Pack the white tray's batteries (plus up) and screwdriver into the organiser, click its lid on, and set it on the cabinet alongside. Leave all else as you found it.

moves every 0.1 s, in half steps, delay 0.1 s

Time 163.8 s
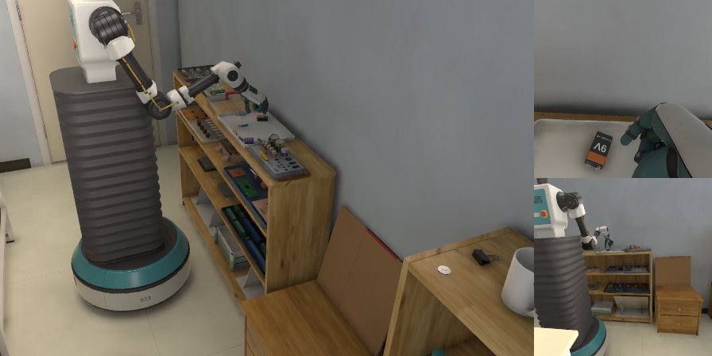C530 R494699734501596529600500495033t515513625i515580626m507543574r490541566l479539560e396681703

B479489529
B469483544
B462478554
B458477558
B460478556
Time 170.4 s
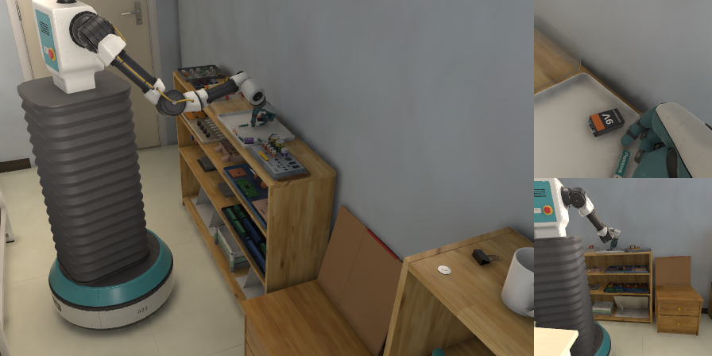C530 R497707726481596522574500568034t515513625i514580625m507544573r490540565l478540558e415666670

R471466438476504477500
R457474411463504466500
R450478399457504461500l501499501
R448484398454504461500
R452490404455504464500
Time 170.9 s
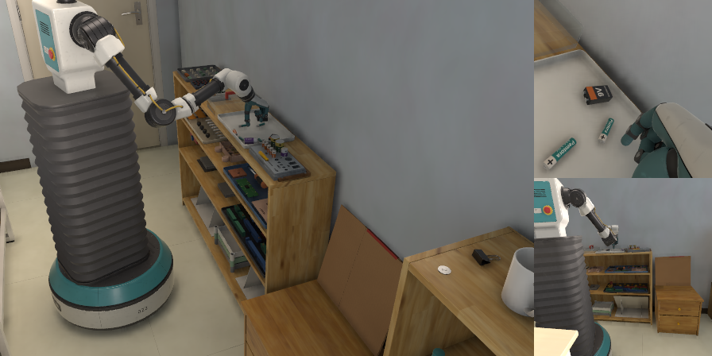C530 R491700710501600500575499566034t515513625i514580625m507544574r490541566l478540559e406672655

R464496424465504471500
R475498447475502479500
R488498471486502488500
hold
hold
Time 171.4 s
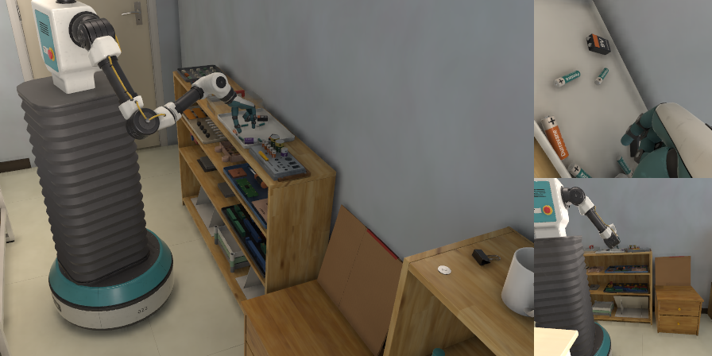C530 R484699692522594475577499564034t515513625i514580625m507544574r490541566l479539560e395674641

hold
R497498501t500506500i500494500
R494500499t500512500i500488500
R492502498t500512500i500488500
R492502498t500511500i501488500
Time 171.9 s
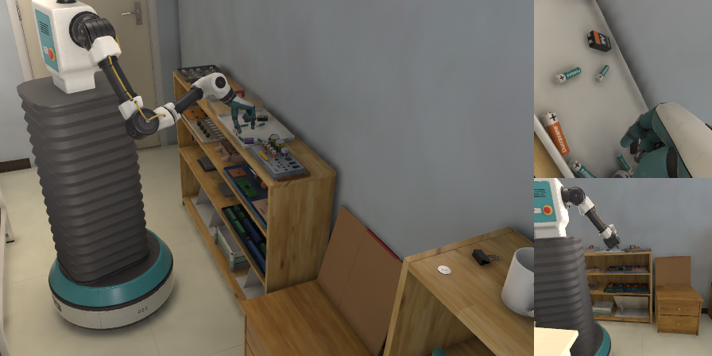C530 R484699692522594474577500564026t515518625i514575625m507544574r490541566l479539560e395674641

R494502499t500502499i501497499
R495502497t500506498i501492498m500500497r500500498l500500498
R495504497t500500499i500499500m499500500r500499500l500501500
R492502498t500505500i500495500m499500499r500500499l500500499
R492502498t500505500i500496500m500500497r500500497l500500498
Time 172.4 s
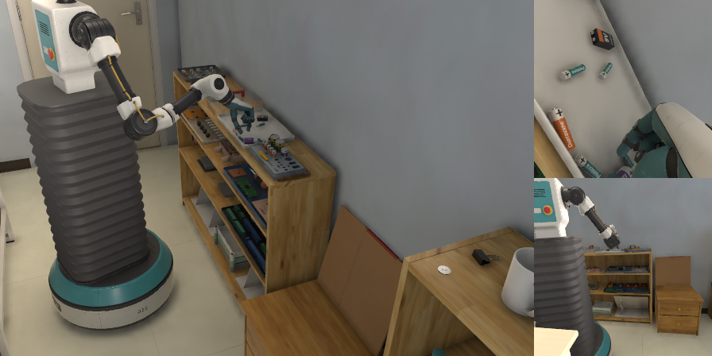C530 R482701691522594474577500564009t515529623i516563624m507544572r490540565l479539559e394674640

R494504499t500501501i500500501m500500501r500500501l500500501
R496512500499500502500t500501500i500499500l500500501
R496522503t500498501i499503501m500500502r500500502
R500524504m500500502r500500501
R503522508m500500501
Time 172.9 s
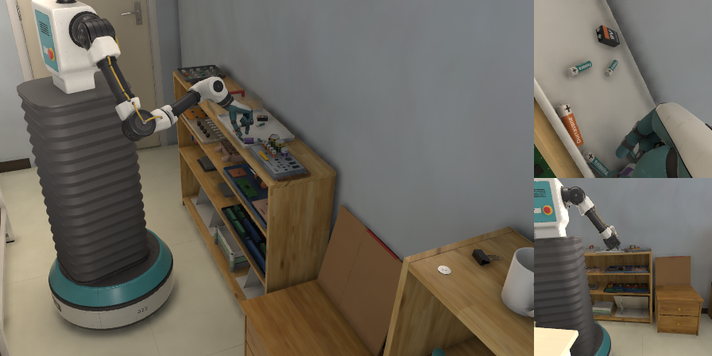C530 R481704690521594474577500564006t515531624i516561625m506543573r490540566l479539559e392675640

R506518510i500501500
R506516510
R504510504
hold
hold
